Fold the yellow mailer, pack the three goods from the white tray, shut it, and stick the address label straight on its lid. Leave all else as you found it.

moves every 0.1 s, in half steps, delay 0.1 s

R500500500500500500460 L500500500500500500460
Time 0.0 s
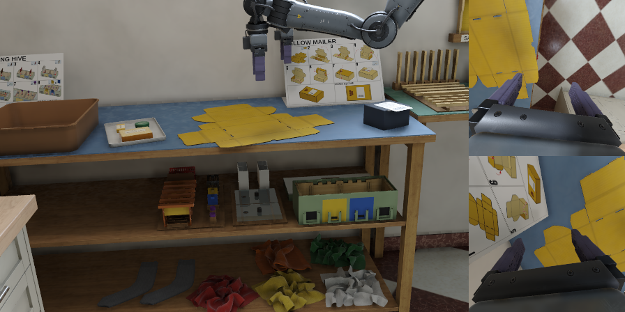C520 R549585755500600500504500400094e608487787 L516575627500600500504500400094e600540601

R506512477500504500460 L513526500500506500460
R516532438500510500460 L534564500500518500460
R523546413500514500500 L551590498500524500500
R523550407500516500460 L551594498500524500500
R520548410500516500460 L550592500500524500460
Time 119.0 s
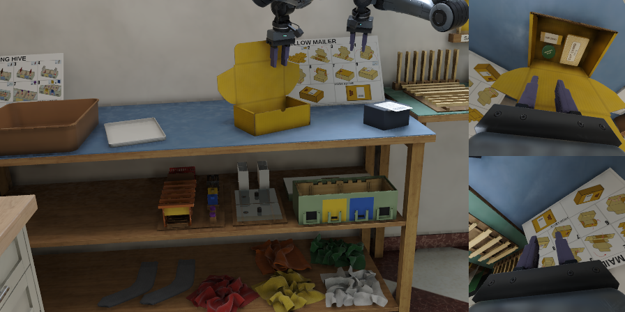C520 R619574743502595531406491532034e676535665 L537579703492598515411500454036e521505622

hold
R500498500
hold
hold
B497501504
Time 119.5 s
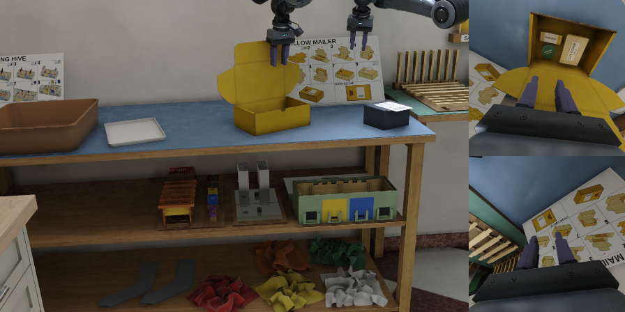C520 R619574743502595531406491532034e675535664 L537579703492598515411500454036e521505622

B489502512
B478504524
B466506536
B457507547
B450507555
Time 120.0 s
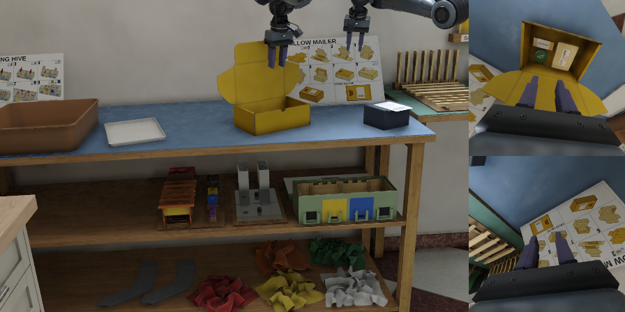C520 R611574734499595531403491524034e674535660 L533579688491598515416500446036e525505601

B444505561
B439505566
B437507568
B437509568
B439509567
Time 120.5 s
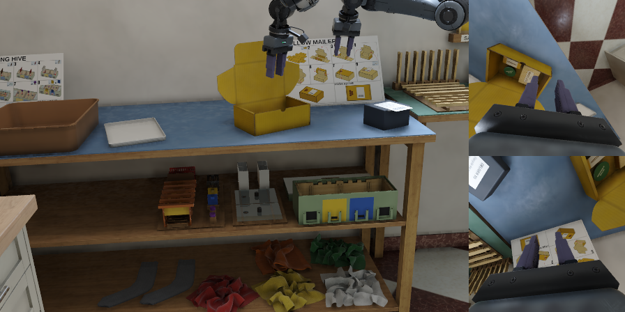C520 R594574706492595530400492499034e673535649 L529579641487599512432500427036e543505554

B442508563
B449508556
B456507548
B465506538
B475504527
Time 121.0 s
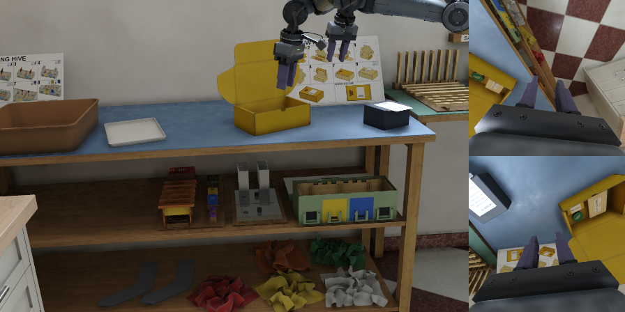C520 R584574677485595527403492477034e673535640 L535579600485598509449500414036e566505520

B487502515
hold
hold
hold
hold
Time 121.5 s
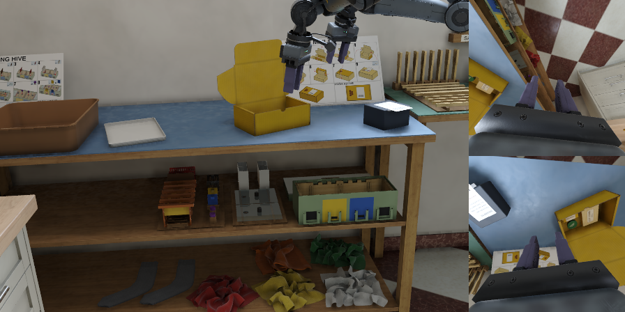C520 R583573673484595527404492473034e674535639 L537579594485598508453500412036e570505517

hold
hold
R498502512506486502500 L489502519503516503500
R495504522510472503500 L476506538508530506500
R493504530512466505500 L473506545509534508500
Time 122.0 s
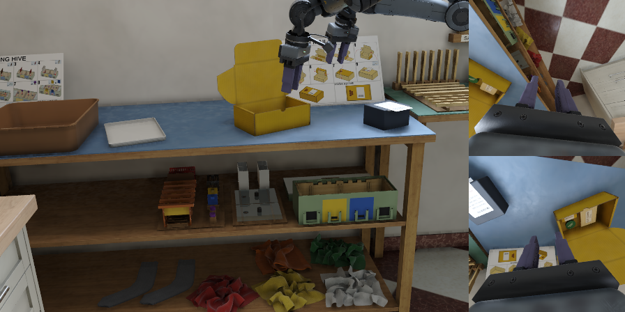C520 R583574675480594529407492463034e676534646 L535580598484598513443501418036e565508516

R491504524510466506500 L474504541508534506500
R494502523510470503500 L478504539506532505500
R493502520509474505500 L479504535506528505500
R496506515507476504500e513402662 L479504532506528505500
R505508525509474502500e516400621 L481504539508530506500
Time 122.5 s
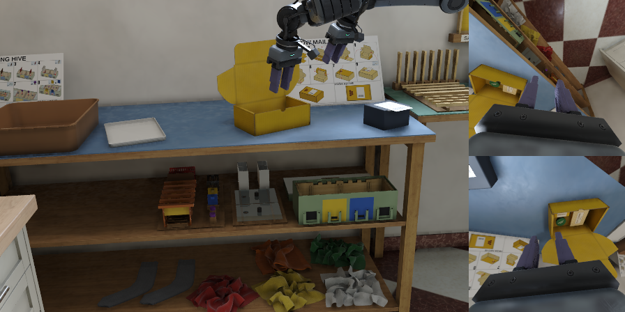C520 R580575681468590531422494438034e681517686 L528581608484596524421502439036e548512514

R500506521507472504500e517420577 L479504537508530506500
R498504522509470505500e517440545 L478504539509532505500
R494504523510468506500e517454527 L477504540509534505500
R494504523512466505500 L478504542508534506500
R495502525513466506500 L478504545509536508500
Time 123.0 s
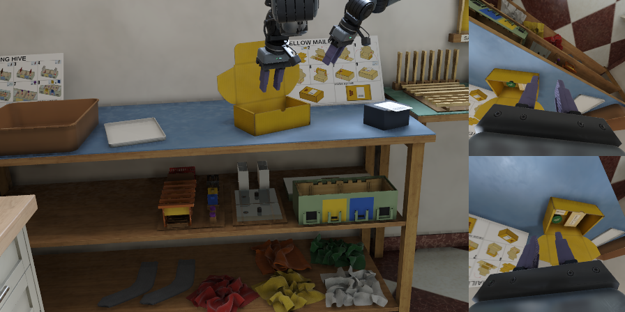C520 R580576687456585528443498418034e686501698 L522583619487593535406500466036e528512512

R495502525513468506500 L478504545510536506500
R495504522512468505500 L478504542509536505500
R494504523512466505500 L477506540508536506500
R495504525512466505500 L478506542508536506500
R496504523510468503500 L478506542509536505500
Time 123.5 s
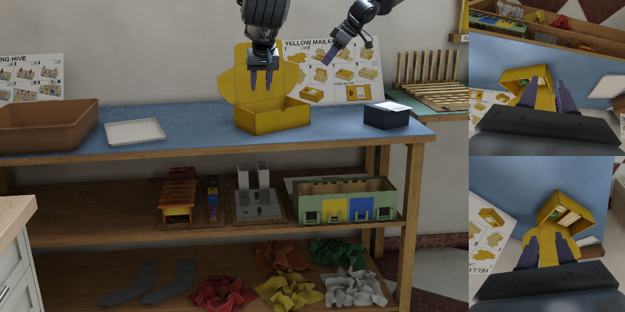C520 R578577694444580522472507404034e689495699 L516584631495589546400494500036e514516519

R495504522510468503500 L478504542509536505500
R495504522512468505500 L479504540508534506500
R498504522512468505500 L478506542508534506500
R498504522512468505500 L477506540508536506500
R495504522510468506500 L477504540508536506500
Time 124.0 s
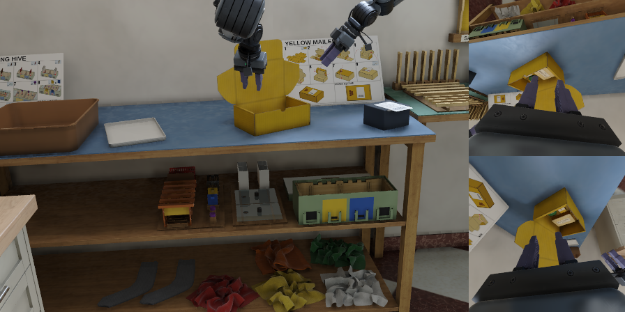C520 R577578700436576512503518402034e691491701 L509586643507585553407487533036e500519529

R496504523510468506500 L478506539508536506500
R495504525510468503500 L479506540508536506500
R494504526510466503500 L478504539508534506500
R490506531507466504500 L478504539508534506500
R485510542502468501500e464498527 L479506540508536506500
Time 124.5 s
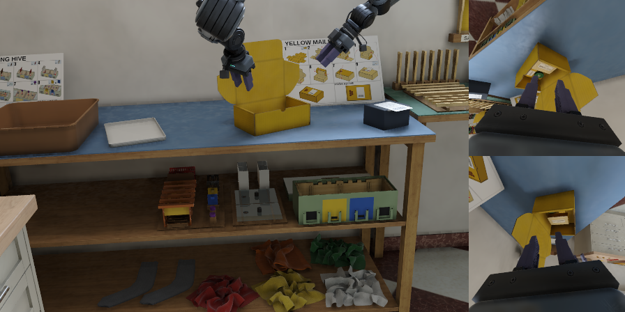C520 R576580708431572497533527410034e688490704 L503587654520582554424478561036e490521541

R475510555495472496500 L477506540508536506500
R465508567482482490500 L475504542508534506500
R458510572472492484500 L473502542506534505500
R456508575470498483500 L464496553502532501500
R456506568472500484500 L450488563493528496500
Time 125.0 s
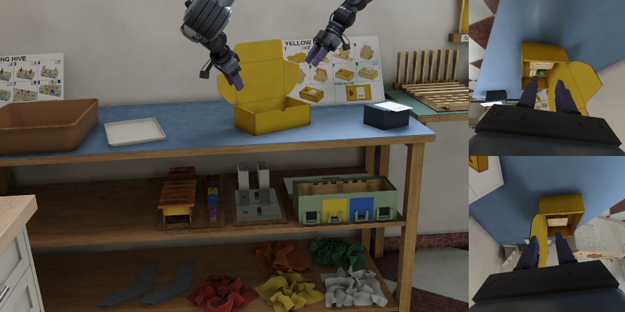C520 R566583726439575473547507412034e667493714 L496588667534580550449471581036e481522559

R474504541483500489500 L442476566479516490500
R493500515 L439466566470504486500
R504502501 L446466559472500484500
L449466554473500485500
L462474539479500490500e478444601
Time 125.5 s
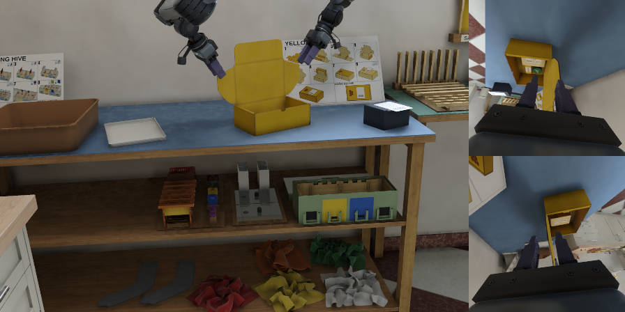C520 R563583731443576468548498412034e658493717 L481580684548583528453497588036e472512597

L481486520490498497500e483462546
Le489484509
L498502499
L499500502
hold
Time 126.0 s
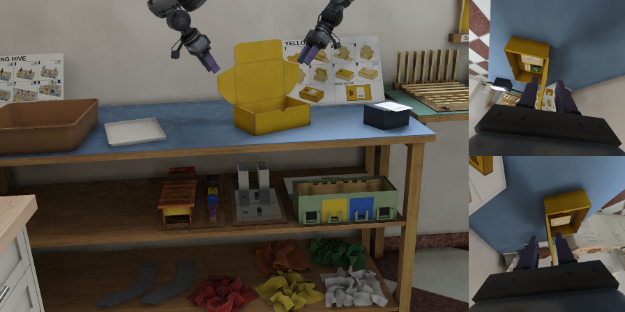C520 R563583731443576468548499412034e658493717 L478578686549584525453502588036e470507603

hold
hold
hold
L499500502
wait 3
R481526489 L516528508500504500500e503496513
R464548478 L532554514500506500500e506496524
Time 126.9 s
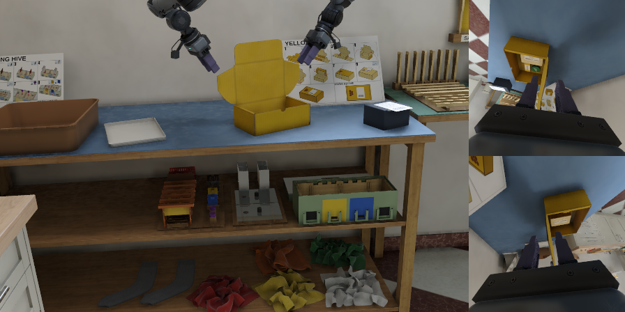C520 R562584731443576468547499412034e656495717 L478579687549584525453501588036e470507605

R465546476 L531550513e509498521
R477532486500500500500 L521536510e508502515
R490518494 L510518506e506504508
Le502504501
hold
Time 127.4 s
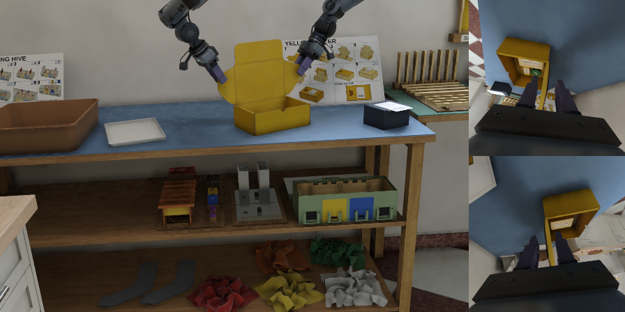C520 R556593727443576468548498412034e650499716 L485589689549584523455502589036e472507608

R497500500500500500466 L500500500500500500464
L500500500
R500500500
hold
hold
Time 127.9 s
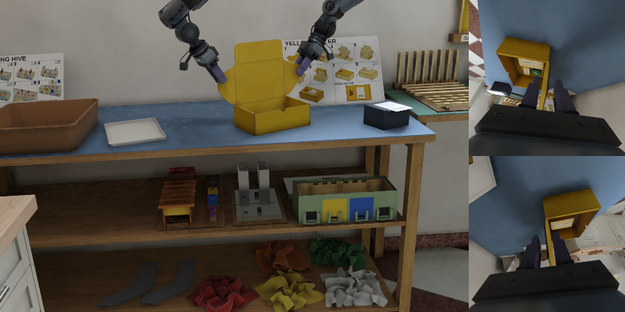C520 R556593727443576468548498412013e650499716 L484589689549584523455502589016e472507608

hold
hold
hold
R502500491500514500500 L505500494500484500500
R506500484502530501500 L509500486502470501500
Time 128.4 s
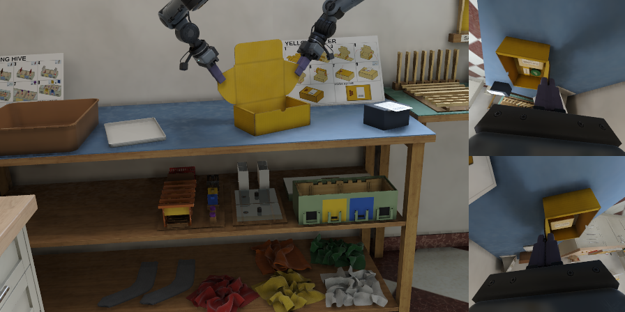C520 R556593727442576470544499410006e652500715 L484589689548584526450501587002e471508605

R508500478502536501500 L514502480502466501500
R505500481502536501500 L513500485500464500500
R504500483502536501500 L513502487501464498500
R503500481502534504500 L514502486503466500500
R501500480502534504500e532510480 L516502487503466500500
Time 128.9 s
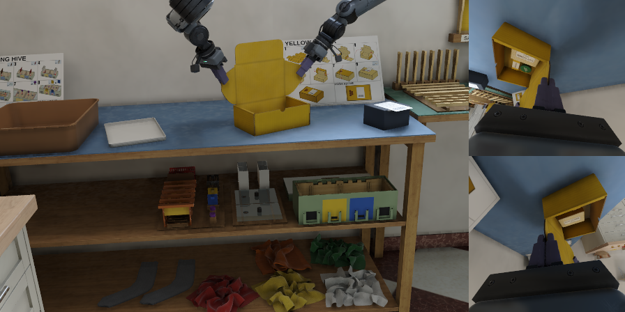C520 R558593721435575493511500401006e667504708 L488589685535584542425499566002e472515584

R500500482503534503500 L515502489501466498500
R498500483502534501500 L516502490501468498500
R497502482502534501500 L518502491501468498500
R497502482503534503500 L519502493501468498500
R497502482503534503500 L518502494503468500500
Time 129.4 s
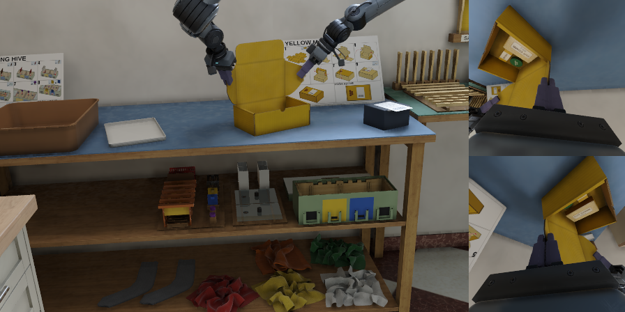C520 R558593716435574516478502402006e672508702 L492589682519583552407498537002e476520571

R494502482503532503500 L518502494504468498500
R491502482503532503500 L519504495506468499500
R493502481503534505500 L521504497506468499500
R494504482503534505500 L522504495506468499500
R493504481506532505500e478536474 L522506495508470499500
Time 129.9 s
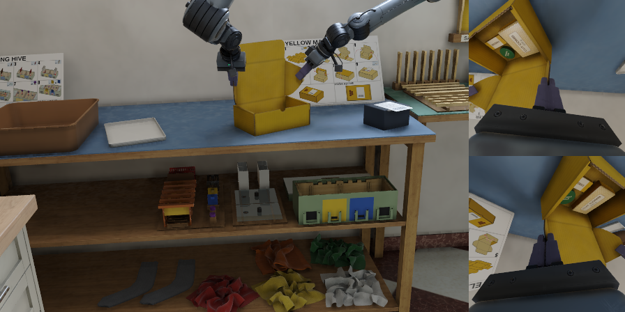C520 R556594712441571538448503415006e671517695 L496590680500581559400496505002e484524562

R491506482506532505500 L521506497510470501500
R491506482508532506500 L521506497510470501500
R491506482508530506500 L521506497510472501500
R491508482506530508500 L521508497513472500500
R490508484508528509500 L521510497513472500500
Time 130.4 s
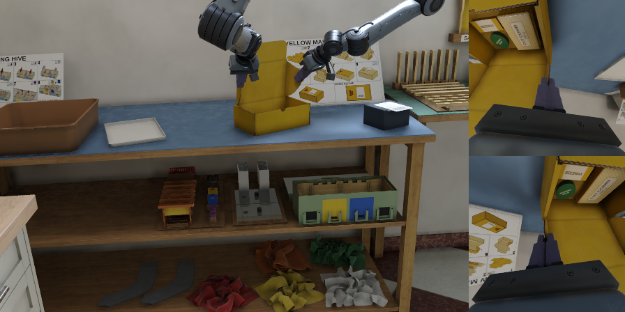C520 R554595707451565558425503434006e661527686 L501591678481575563403496475002e493530557

R492508485508528509500 L520510498513474500500
R492508485508528509500 L520510498513474500500
R492508485511524509500 L518512497513478500500
R495510488511520509500 L515512497514482502500
R495510488511516509500 L515512497514484502500
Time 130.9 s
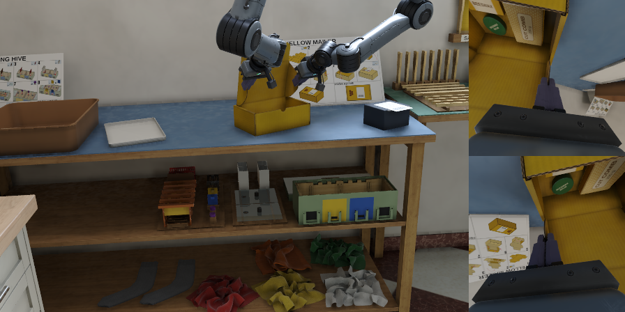C520 R553597703462556574411499454006e648536674 L506593677464566566412500452002e504535559

R496510489512516510500 L514514496514486502500
R499516486520512514500e471522434 L515520492522490505500e526508501
R503524484527506517500e480522418 L514528486529496512500
R510528485532498514500e483516423 L511534483530504517500
R511528491534492510500e480510434 L507534482526510519500
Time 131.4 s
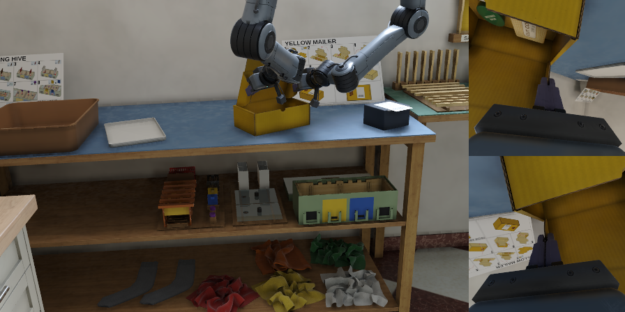C520 R553603700461533586408496461006e640542656 L509599674454545577415504447002e512538559

R509526495532490511500e466506438 L504534485523510519500
R508526494528492510500e451502441 L505532488521508518520
R504516495516496503500 L504520493512506510500
hold
L502504501
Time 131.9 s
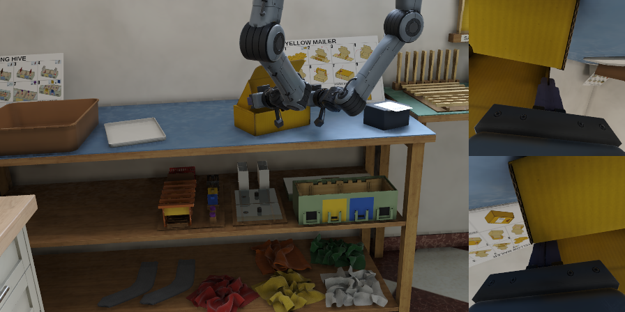C520 R555608698455512588411499455006e631543644 L509604671454525585412501452002e516539561

R502500501500500500500
L502502501498500499500
R500500500 L501498496
L515486466497504500500
L524472440493508502500
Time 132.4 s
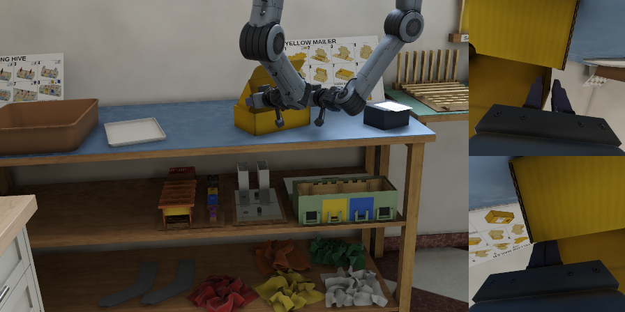C520 R555607698455512588411499454006e631543644 L511603669455527585412501453022e515538558

L511466449485514506500
L490462481478520508500
L477462499476524506500
L473464504476526506500
L473466504475526508500
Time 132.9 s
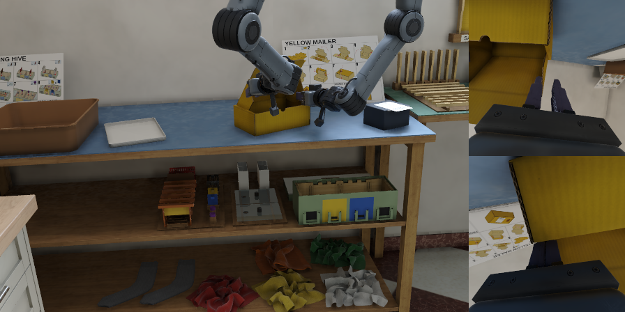C520 R555607698455512588411499455006e631543644 L509593662470541586405488472022e496528547

L473466504475524508500
L478466505475524508500
L482466509476524506500
L488468511476524506500
L493470515475524508500
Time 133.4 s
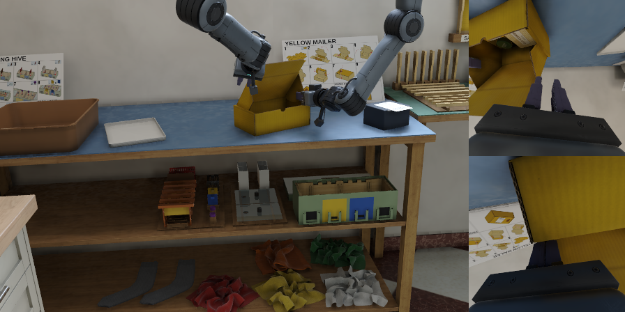C520 R555607698455512588411499455006e631543644 L503584664485559579403477499022e478514547

L497468516475526508500e450458526
L502468517476526506500
L503470518475524505500
L505472519474524507500
L505472519475524508500
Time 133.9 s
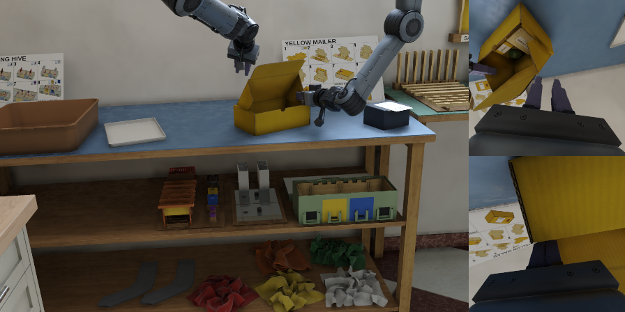C520 R555607698455512588411499455006e631543644 L504575669497576565408473528022e467506556

L509476518474524507540
L515482520474524507540
L520486522474526507540
L531494526474526507540
L537500528474524507535
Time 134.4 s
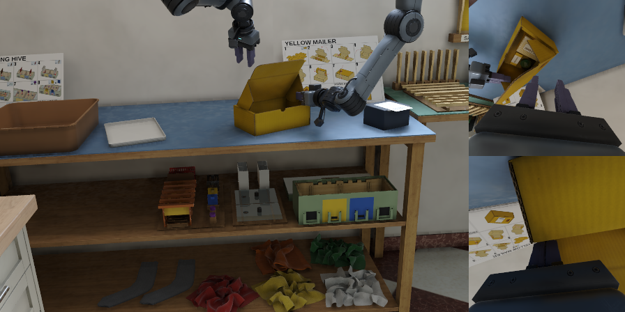C520 R555607698455512588411499455006e631543644 L508570674503589545420475554049e466509578

L544506529474524507500e519506620
L547508528474524507500e515486625
L545508530474524507500e520474623
L544506529474524507500e526470618
L544506529474524507500e527454617
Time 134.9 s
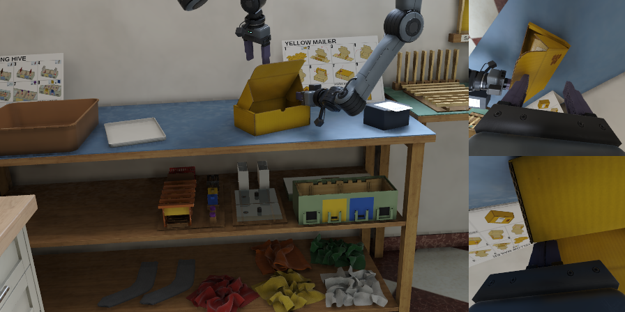C520 R555607698455512588411499455006e631542644 L520572682505598521436486576070e472505611

L544506529475524508500e532438615
L539504528475524508500e541434607
L535504524478522508500e546444591
L521502515486512504500e532462555
L509500505494504501500e512478523
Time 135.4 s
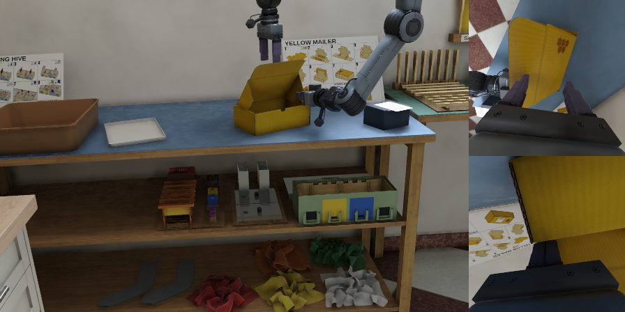C520 R555607698455512588411499454006e631543644 L530573689500600501453500588070e482490637

L503500500e501486508
Le497490503
hold
hold
hold
L506512487e497494500
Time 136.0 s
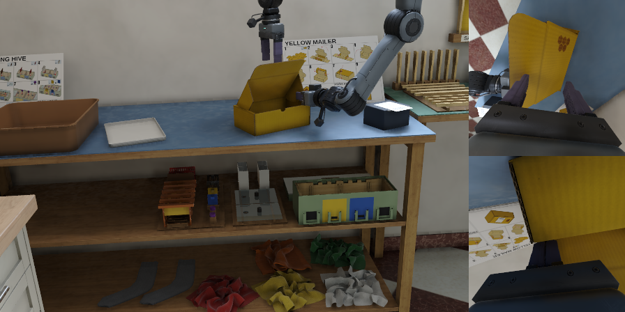C520 R555607698455512588411499455006e631542644 L530573689500600500453500588070e482488638

L512524473e494490501
L512532473e497494500
L511538475e502496504
L512546473e505494507
L513552475e509506505
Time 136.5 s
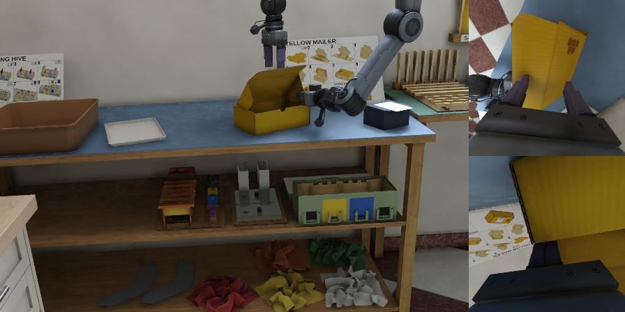C520 R555608698455512588411499454006e631542644 L533581683500600500453500588069e482485639

L507552488500502500500e513518503
L500552503
L494546513
L492538519
L490530521
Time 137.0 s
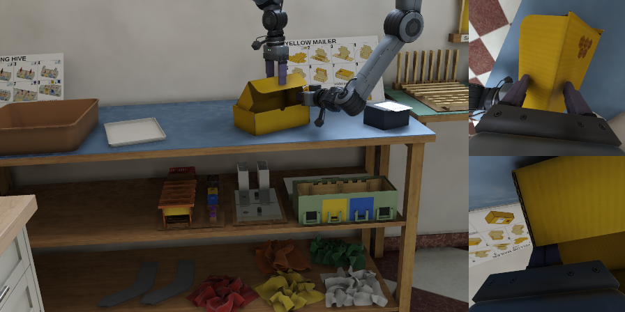C520 R555608698455513588411499454006e631542644 L533593683501600500454501589070e485490639

L488526514
L497510497
L507494482
L512480476
R499500502500500500510 L512476476
